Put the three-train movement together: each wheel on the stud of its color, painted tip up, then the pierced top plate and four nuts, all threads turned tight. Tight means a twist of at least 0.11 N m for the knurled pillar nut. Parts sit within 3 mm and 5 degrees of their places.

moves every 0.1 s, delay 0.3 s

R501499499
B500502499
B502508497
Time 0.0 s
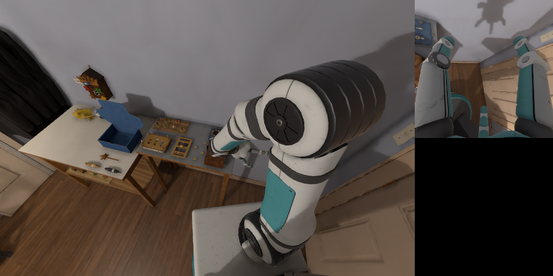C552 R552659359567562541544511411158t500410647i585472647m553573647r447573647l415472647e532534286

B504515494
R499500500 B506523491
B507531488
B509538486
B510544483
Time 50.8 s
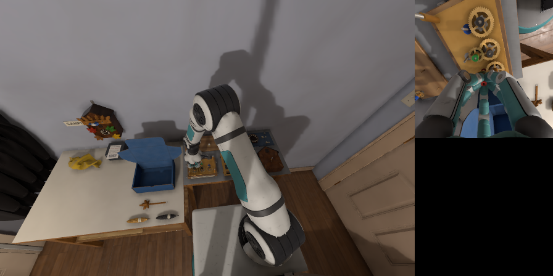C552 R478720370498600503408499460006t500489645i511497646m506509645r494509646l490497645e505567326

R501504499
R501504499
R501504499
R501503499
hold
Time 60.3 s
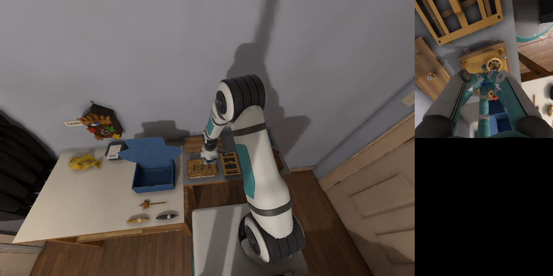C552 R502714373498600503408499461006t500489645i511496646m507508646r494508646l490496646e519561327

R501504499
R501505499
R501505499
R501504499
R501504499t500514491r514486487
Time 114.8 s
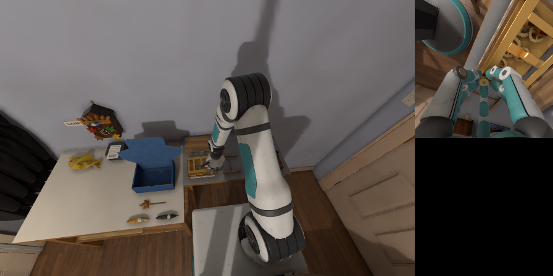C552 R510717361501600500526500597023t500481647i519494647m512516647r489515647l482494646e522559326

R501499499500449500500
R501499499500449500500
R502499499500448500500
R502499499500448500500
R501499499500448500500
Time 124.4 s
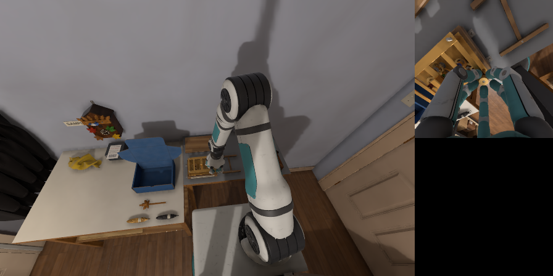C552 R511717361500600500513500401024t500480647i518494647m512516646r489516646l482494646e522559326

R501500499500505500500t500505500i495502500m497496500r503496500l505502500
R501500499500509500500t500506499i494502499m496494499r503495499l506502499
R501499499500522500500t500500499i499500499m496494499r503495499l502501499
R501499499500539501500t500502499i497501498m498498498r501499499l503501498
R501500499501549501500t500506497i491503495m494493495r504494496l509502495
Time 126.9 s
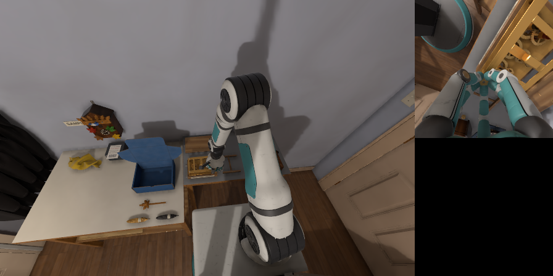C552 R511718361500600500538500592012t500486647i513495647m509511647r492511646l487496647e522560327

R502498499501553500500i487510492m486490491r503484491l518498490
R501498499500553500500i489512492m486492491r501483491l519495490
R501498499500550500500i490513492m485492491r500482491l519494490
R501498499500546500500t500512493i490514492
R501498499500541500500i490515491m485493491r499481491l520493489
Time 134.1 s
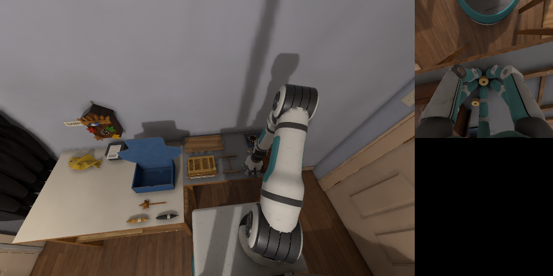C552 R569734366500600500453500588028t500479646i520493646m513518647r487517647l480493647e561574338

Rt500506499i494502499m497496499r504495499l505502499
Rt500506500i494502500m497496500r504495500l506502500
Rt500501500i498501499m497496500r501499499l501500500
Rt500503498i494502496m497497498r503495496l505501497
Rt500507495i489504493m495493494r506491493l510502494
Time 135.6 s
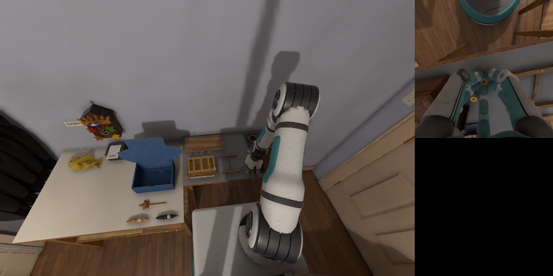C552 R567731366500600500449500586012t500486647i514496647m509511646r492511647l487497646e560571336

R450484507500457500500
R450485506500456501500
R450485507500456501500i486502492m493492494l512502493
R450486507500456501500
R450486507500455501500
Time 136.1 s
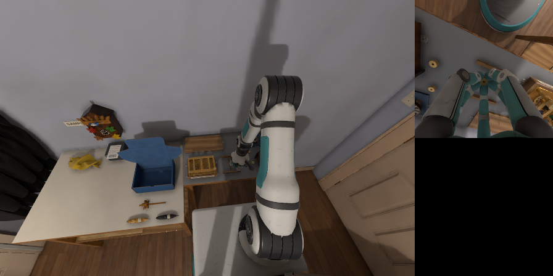C552 R544722369501600500405501533012t500486647i514496647m509511646r492511647l487497646e543563333

R450487506500455500500
R450487507500456500500
R450488506500456501500
R450488507500455501500
R450489507500455501500
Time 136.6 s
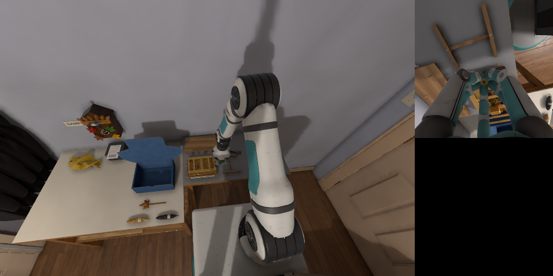C552 R517714373501600500413501452012t500486647i514495647m509511646r492511647l487496646e527560329

R450490507500455501500
R451491506500456500500
R456492505500461500500
R464495504500467501500
R473498504500475501500
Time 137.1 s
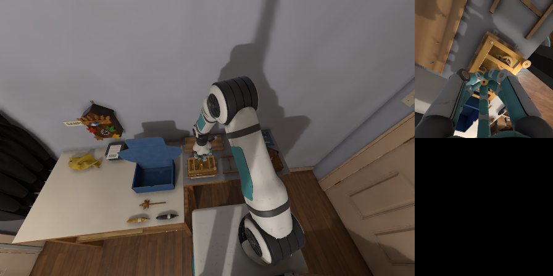C552 R489709378500600500478500403012t500486647i514495647m509511646r492511647l487496646e513562325

R481500503500482501500r509490492l513501493
R490501501500490501500
R497501499500496500500
R500500499
hold
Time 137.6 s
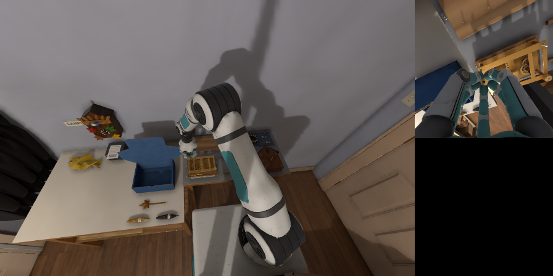C552 R471707380500600500533500406012t500486647i514495647m509511646r492511647l487496646e505566325

R501499500500500501500
hold
hold
hold
hold
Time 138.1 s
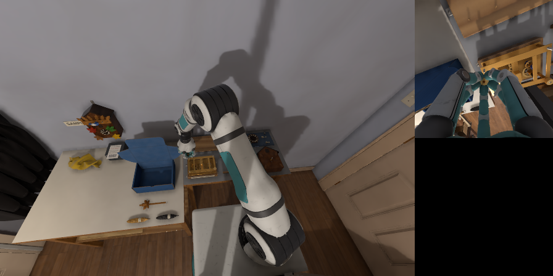C552 R469708380500600500537500407012t500486647i514495647m509511646r492511647l487496646e504567325

R502500498
R502502498
R502503499
R501504499
R501505499
R501505499
R501504499
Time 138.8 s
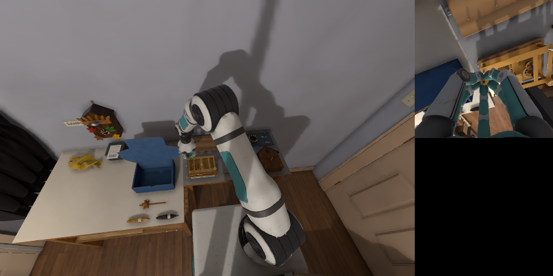C552 R470709380500600500537500407012t500486647i514495647m509511646r492511647l487496646e504567325

R501504499
R501504499
R501504499r509491494l512503493
R501504499
R501504499
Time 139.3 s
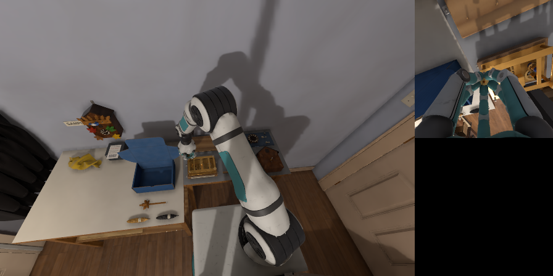C552 R469712380500600500537500407012t500486647i514495647m509511646r492511647l487496646e503569326

R502504499
R502504499
R501505499
R501505499
R501504499
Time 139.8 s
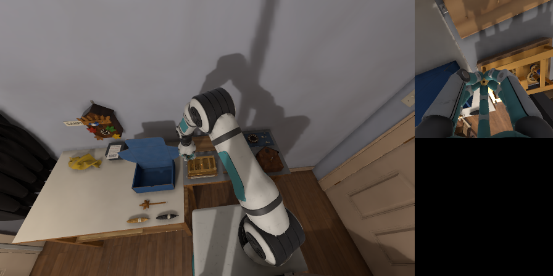C552 R470715380500600500537500407012t500486647i514495647m509511646r492511647l487496646e503571327

R501503499i487503493r509490493l513502493
R501499499
hold
hold
hold
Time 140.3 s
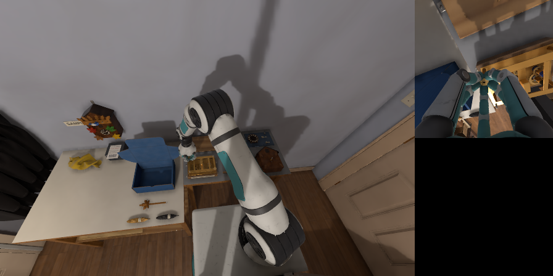C552 R469717380500600500537500407012t500486646i514495647m509511646r492511647l487496646e502573328

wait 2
R502499500501511500500
R502499500501524500500
R501499499500537500500
R502499499500548500500i487504493r508489492l513501493
R502499499500552500500
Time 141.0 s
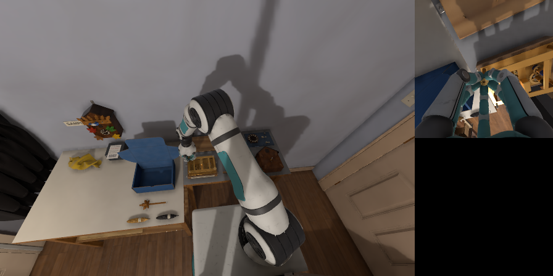C552 R469717380500600500531500405012t500486646i514495647m509511646r492511647l487496646e502572328

R502499499500553500500
R502499499500554500500
R502499499500554500500
R502499499500553500500
R502499499500553500500
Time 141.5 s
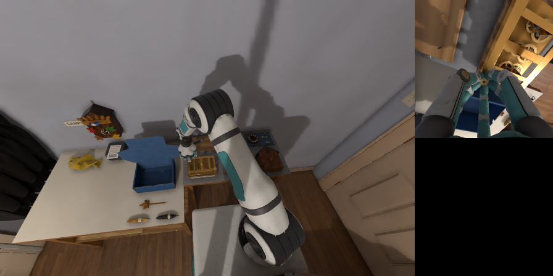C552 R470717380500600500449500414012t500486646i514495647m509511646r492511647l487496646e502572328

R501499499500554500500
R501499499500554500500
R501499499500553500500
R501499499500553501500
R501499499500554501500m492493495
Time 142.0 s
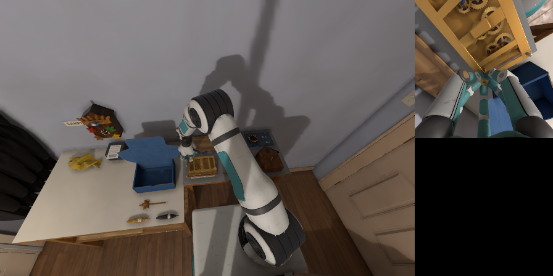C552 R470717380500600500400500496012t500486646i514495647m509511646r492511647l487496646e502572328

R501499499500554500500
R501499499500553500500
R501499499500553500500
R501499499500554500500
R501499499501554500500
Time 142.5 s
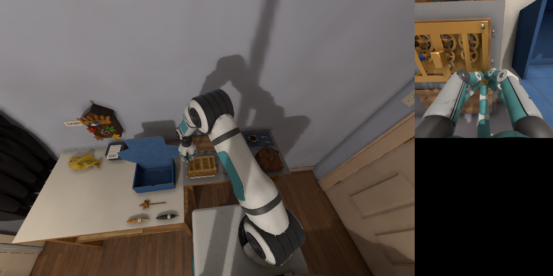C552 R470717380500600500443500582012t500486646i514495647m509512646r492511647l487496646e502572328

R501499499501553500500
R501499499500550501500
R501499499500532501500
hold
hold
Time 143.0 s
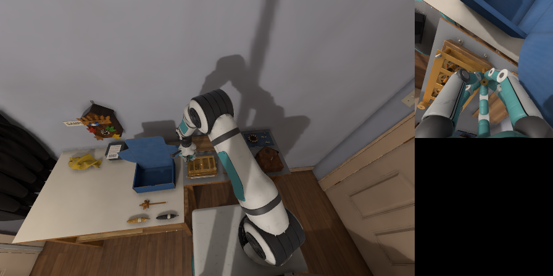C552 R470717380501600500537499593012t500486646i514495647m509512646r492511647l487496646e502572328

R501499500500500500500
hold
Rt500507497i490502495m495494496r507492495l510502495
R501499499500499500500t500502499i496501499m498498499r502497499l503501499
R501499499500497500500t500500499i501500500m500501500r500501500l499500500
R501499499500493500500t500499500m500501500
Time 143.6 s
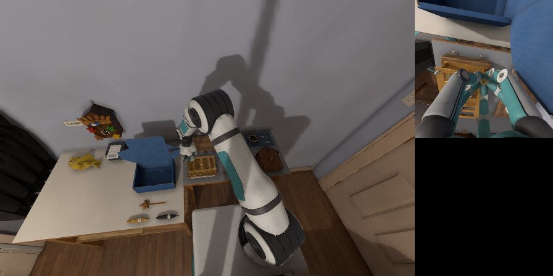C552 R470717380500600500562500579012t500486647i514495647m508512646r492511647l487496646e502572328

R501499499500487500500i501500499m501501499r500501499
R501499499500472500500t500499500m501501500l499499500
R501499499500457500500t500497500i503499500m502502500r499502500l497499500
R501499499500450500500t500496499i503498500m502503500r498503499
R501499499500448500500m501502500
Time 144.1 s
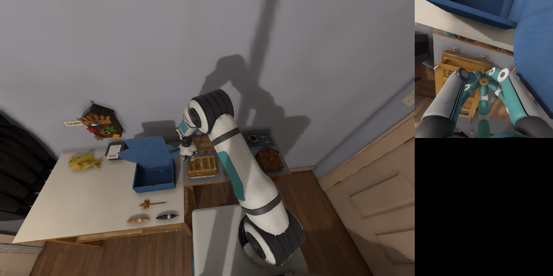C552 R470717380500600500548500588016t500484647i516495647m509513646r491512647l485496647e502572328

R501499499500448500500t500499500i501499500r498503500l498499500
R501499499500448500500
R501499499500448500500r500501500
R501499499500448500500
R501499499500448500500
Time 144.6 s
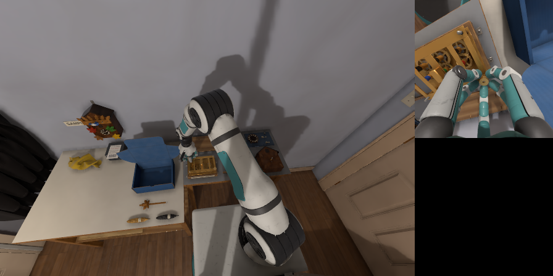C552 R470717380500600500458500591023t500480646i519493647m511516646r489516646l482494647e502572328

R501499500500448500500
R501499500500448500500
R501499499500448500500
R501498499500448500500
R501498499500448500500
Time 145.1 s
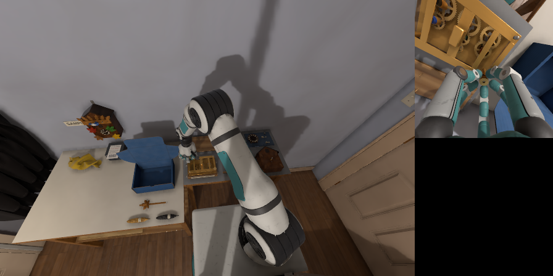C552 R470717380500600500401500517023t500481647i519493647m511516646r489516646l481494647e502572328

R501499499500448500500
R501499499500448500500
R501499499500448500500
R501499499500448500500
R502499499500448500500
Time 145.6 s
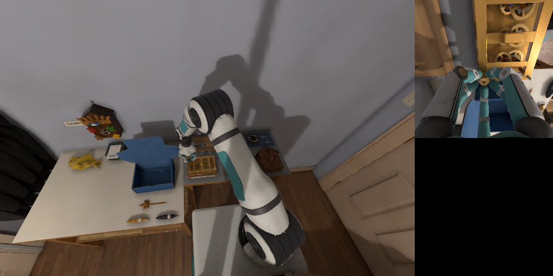C552 R470717380500600500430500428023t500481647i519493647m511516646r489516646l481494647e502572328

R502499499500448500500
R501499499500452500500
R501499499500470501500
R501499499500489501500
hold
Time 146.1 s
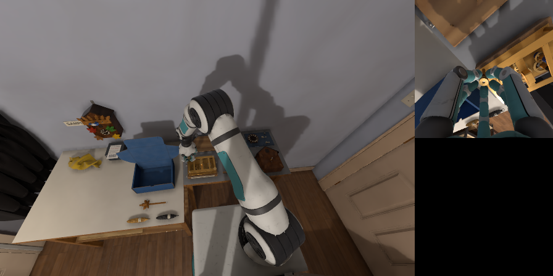C552 R470717380501600500519500402023t500481647i519493647m511516646r489516646l481494647e502572328

hold
R501499499500501500500t500502500i498501500m500499501r500499501l502501500
R501499499500503500500t500505500i495502500m498496501r502496501l505502500
R501499499501507500500t500505500i494502500r503496500l505502500
R501498499501513500500t500505500i494502500m496495500r504495500l506502500
R501498499500528500500t500502499i494502499m496495499r504494499l506502499
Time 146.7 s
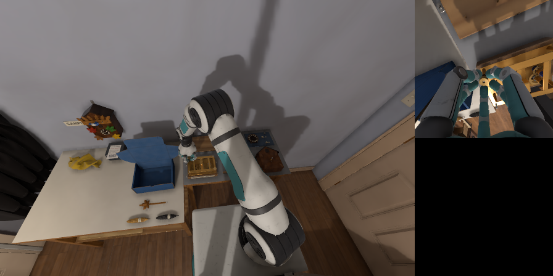C552 R470717380500600500536500407023t500481647i519494647m511516646r489516647l482494647e502572328

R501499499500543500500t500502499i496502498m497497498r502496498l504501498
R501500499500551500500t500506497i491504495m495493495r504493495l508502495
R501499499500552500500t500509495i487505491m492490492r507490492l512503492
R501499500500552501500t500509495i486506491m491489492r507489492l513503492
R501499499500552501500m492490492
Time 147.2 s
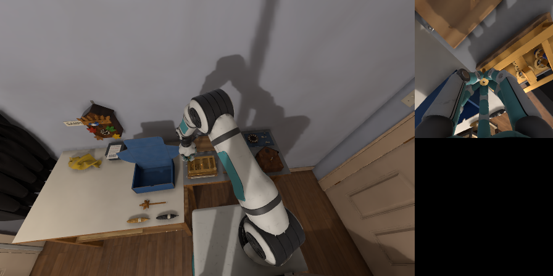C552 R470717380500600500495500400014t500485647i514495648m509512648r491512648l486496648e502572328

R501498499500552500500i487506492r507490493l513502493
R501498499500552500500
R501498499500552500500
R501498499500552500500
R501498499500552500500
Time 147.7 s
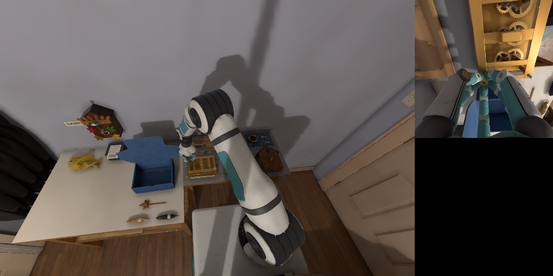C552 R470717380500600500415500447012t500486646i513495647m509511647r491511647l486496647e502572328

R501498499500552500500
R501498499500552500500
R501498499501553501500
R501498499501553501500m492491493r508491493l513501492
R501498500500552500500
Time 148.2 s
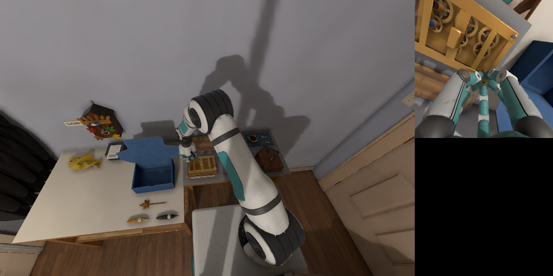C552 R470717380501600500408501540012t500486646i513495647m509511646r491511647l486496647e502573328

R501498500500552500500
R501498499500552500500
R501498499500552501500
R501498500500552501500
R501498499501549500500
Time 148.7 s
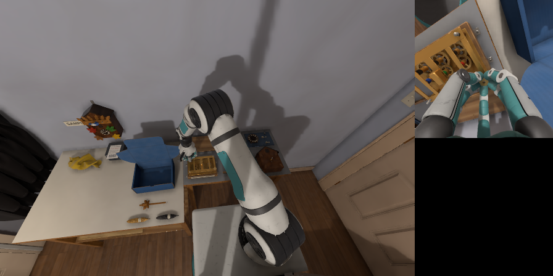C552 R470717380501600500482500598012t500486646i513495647m508511646r492512646l486496646e502573328

R501498499501531500500
R501498499500511500500
Rt500507496i489506493m493492495r507492494l512500494
Rt500506497i491506494m495494496r506493495l510499495
hold
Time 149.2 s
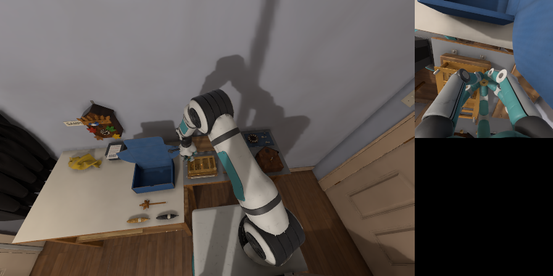C552 R470717380500600500561500579012t500486646i513495647m508511646r491512647l486496646e502572328

Ri491505494
R502497500
hold
Rm495493496r506494496l509501496
Rt500507496i489505494m494492495r507493495l510502495
Rt500508496i487505493m493491494r508492494l512502494
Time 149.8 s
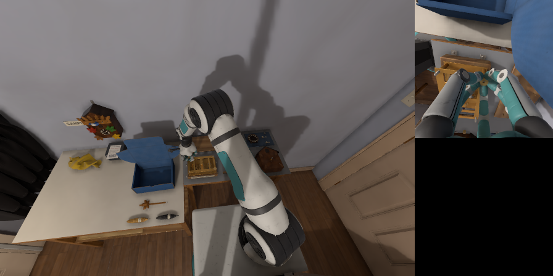C552 R470717380500600500562500578013t500486647i514496647m508512647r491512647l487495646e502572328

Rt500509495i486505492m493490493r508490493l513502493
Rt500504498i493503496m496495497r504495497l507501497
R502497499500498500500t500499500i500501500m500501500r499500500l499500500
R501497499500495500500i501500500r500501500
R501498499500492500500i501500500m501501500r500501500
R501498499500480500500t500500499i501500499r500501499l499500499
R502499499500463500500t500499500m501501500r499501500
R501499499500452500500t500497500i503499500m502503500r498503500l496499500
R501499499500449500500t500496500i503499500l497499500
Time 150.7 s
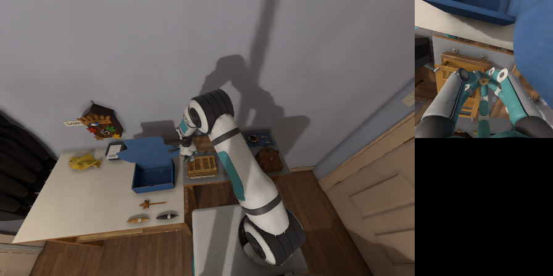C552 R470717380500600500554500584016t500484647i516495648m509513647r490513647l485495647e502572328

R501499499500448500500t500498500
R501499499500448500500
R501499499500448500500
R501499499500448500500
R501499499500448500500
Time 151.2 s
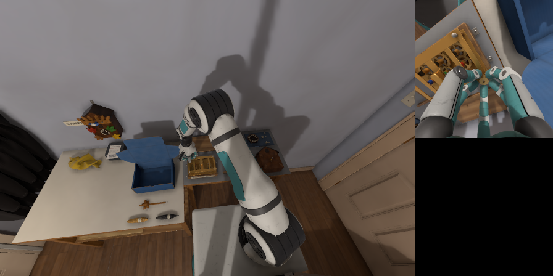C552 R470717380500600500468500595023t500480647i518494647m511515647r489516647l482494646e502572328

R502499499500448500500
R502499499500448500500
R501499499500448500500
R501499499500448500500
R501499499500448500500
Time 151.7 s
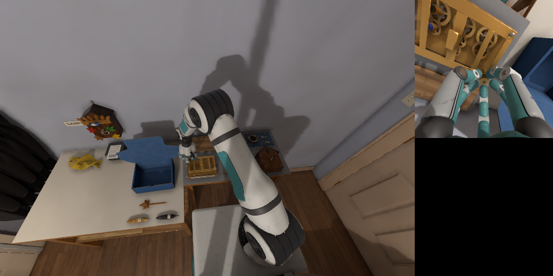C552 R470717380500600500404500527023t500481647i519494647m511516647r488516647l482494646e502572328

R501499499500448500500
R501499499500448500500
R501498499500448500500
R501498499500448500500
R501499499500448500500
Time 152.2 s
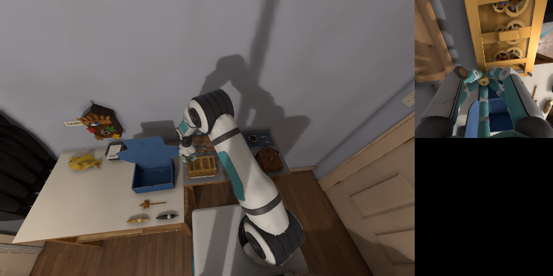C552 R470717380500600500423500436023t500481647i519494647m511516647r488516647l482494646e502572328

R501499499500448500500
R501499499500448500500
R501499500500459500500
R501499499500480501500
hold
